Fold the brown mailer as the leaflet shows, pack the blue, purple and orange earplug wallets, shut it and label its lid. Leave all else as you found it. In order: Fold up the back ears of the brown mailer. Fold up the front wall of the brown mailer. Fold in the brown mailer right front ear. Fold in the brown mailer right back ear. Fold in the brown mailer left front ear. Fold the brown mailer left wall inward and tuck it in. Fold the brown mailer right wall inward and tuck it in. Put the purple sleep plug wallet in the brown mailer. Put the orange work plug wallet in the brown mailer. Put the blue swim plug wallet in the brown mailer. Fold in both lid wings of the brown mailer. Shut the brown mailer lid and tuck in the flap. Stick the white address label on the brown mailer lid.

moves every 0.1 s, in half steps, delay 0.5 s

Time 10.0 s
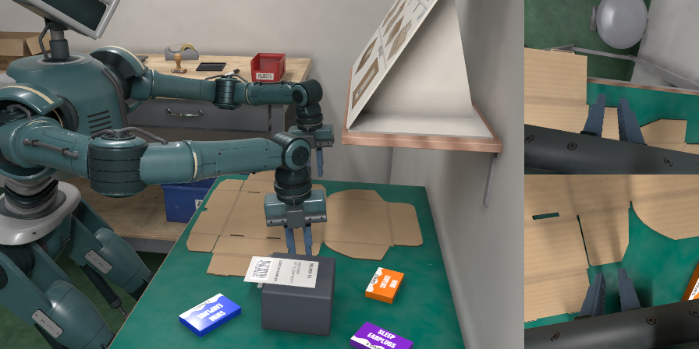C522 R518635471509600499599491494019e447570436 L534635570508600497597491476019e476592625

hold
R499506511 L498504490
R500502518 L497502483
R499500520 L497502483
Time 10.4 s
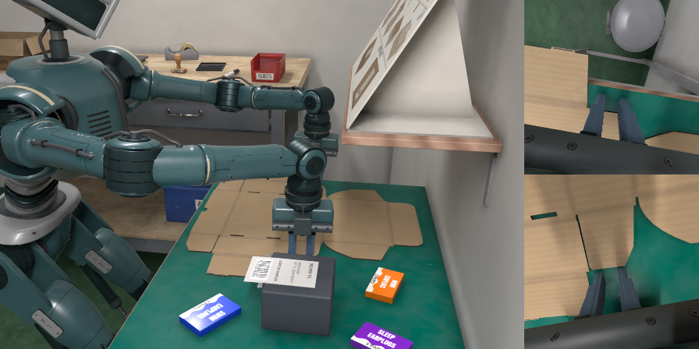C522 R518638471499600500600501494019e451573442 L533638570497600500597503476019e478592618

L497500492498500499500
R501498512502498490500 L497498492496500489500
R501494512501498479500 L498494490492502480500
R499490511500498471500 L499490488490502475500
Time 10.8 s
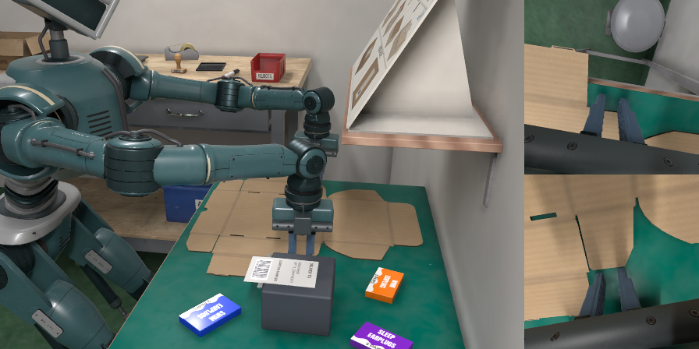C522 R518638472498600499600502493019e451573442 L533638569497600501597503476019e478592618

R501490512500500471500 L499490488491500473500
R503490512501508474500 L498492490491492476500
R500490513503516479500 L496492489494484480500e491500523
R497492512502520486500 L494494490495480487500
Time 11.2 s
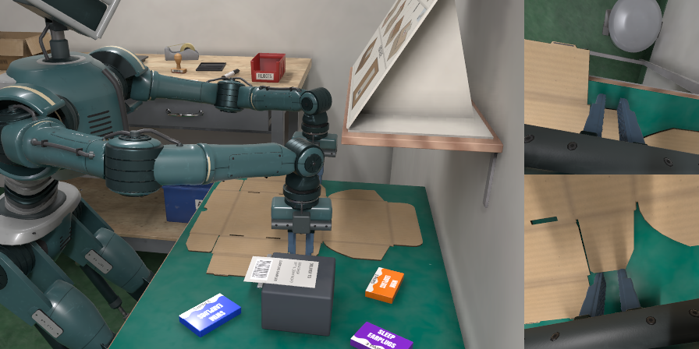C522 R518638472502600498600498493019e451572442 L533638569502600501597498477019e478592619

R497494512502520492500 L494494490495480493500
R499486515506512496500e496488498 L495486487492488498500
R501476521511504496500 L494476480489496499500
R503468530512500497500 L494470471487500500500
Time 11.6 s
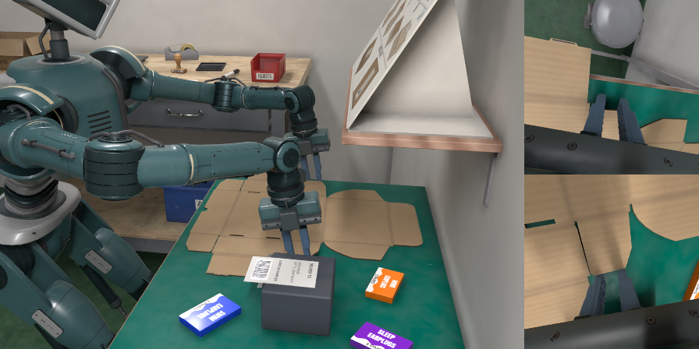C522 R518636473521598496597479489019e446571435 L533636568520598497596480482019e475594627

R504466537514498498500 L493470463486502502500
R505470549514498498500 L493472455486502502500
R507478554512498497500 L492478447488502503500
R508488557512500497500 L491488445488502501500
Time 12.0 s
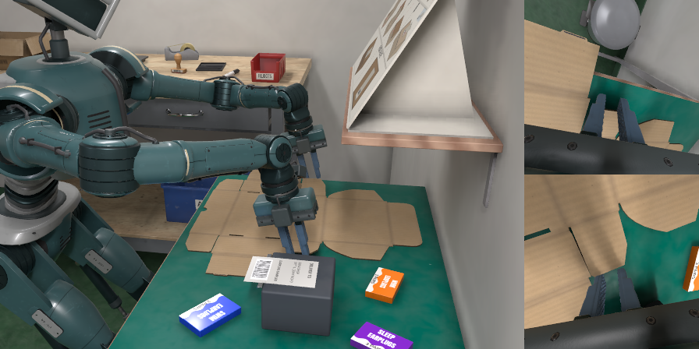C522 R518634473525597494594474477019e444569434 L532634568525597498597475494019e474594629

R506486552512500499500 L493486450489500499500
R505490549507500499500 L493490450493500501500
R506498547 L494498453
R507508545 L495508455
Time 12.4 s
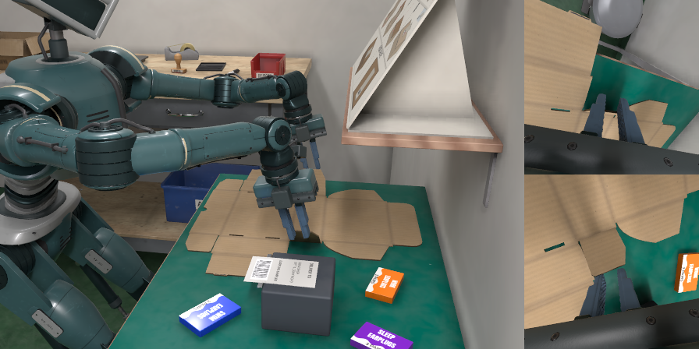C522 R518626480526596501594475475019e444567434 L531626562524597490597475496019e475592627

R507514541 L495514460
R505522536 L495522464
R505528531 L495528469
R504530524 L496530476
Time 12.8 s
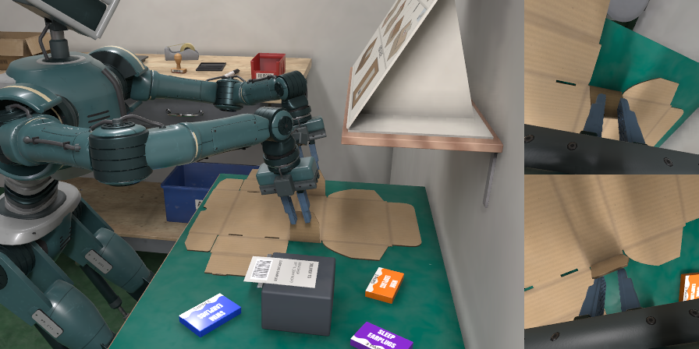C522 R520624491527596507593475474019e448567438 L530624551523596485597476497019e477592621

R503530517 L498532481
R500530509 L498530490
R500528504 L500526496
R500516500 L500516500
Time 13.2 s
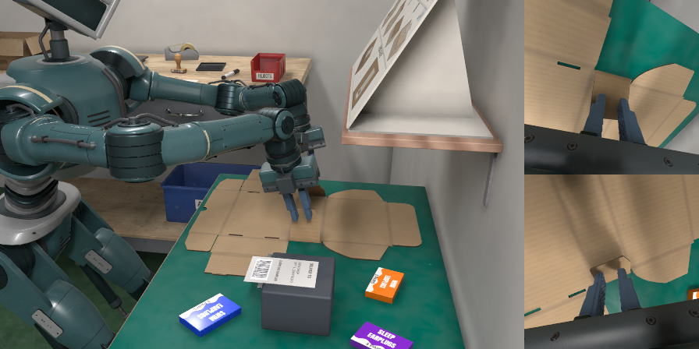C522 R521628499527596507593475474019e452568444 L528628542523596485597476497019e478593614

R500502500 L500504500
R501484498 L501486503
R499464493 L501464507
R499446484e490470489 L501446516
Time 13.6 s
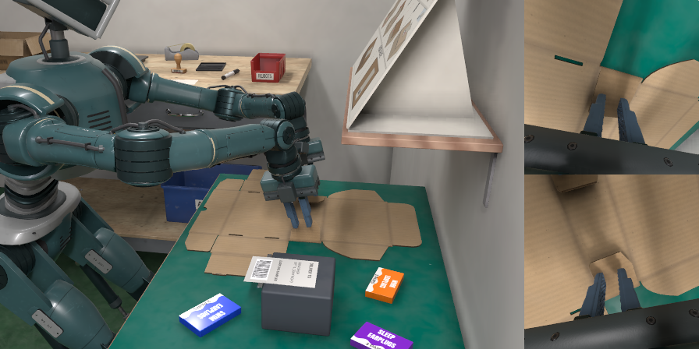C522 R522635502527596507593475474019e454571446 L528634539523596484597476497019e478596612

R497446474e487468485 L503444526
R494454462 L506452538
R489462453500498500521 L504462544500502500531
R474470457497484501500 L485466532498510504500
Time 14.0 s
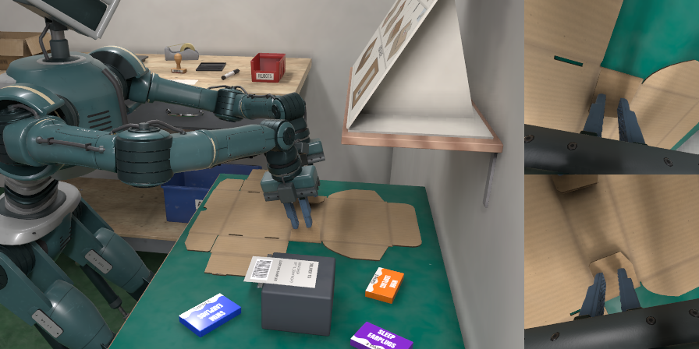C522 R522633502527596507593475474019e454571446 L528633539523596484597476497019e478597612

R459480469494470504500 L462472506497518507500
R451492488494462504500 L449490467495516515500e502498492
R448502502494462504500 L446512437493508523500e508502464
R448510515494462504500 L447524421492506525500e508512451
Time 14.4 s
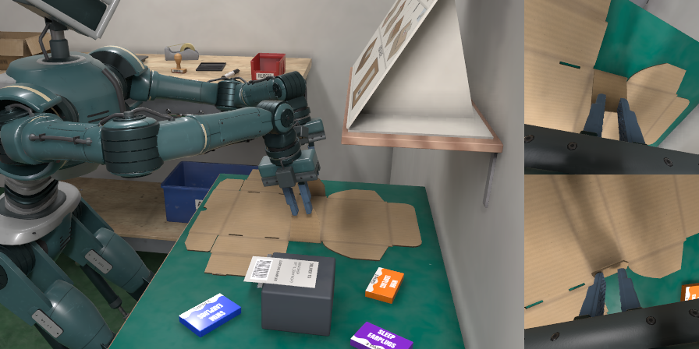C522 R521622496528596507593475474019e451565443 L529622546523596484597476497019e479592615

R449514524491462505500 L449530425493504523500e505520447
R447514528491464505500 L460548441495504520500
R447516528494462504500 L472566460496502513500
R447516528494462504500 L487566481
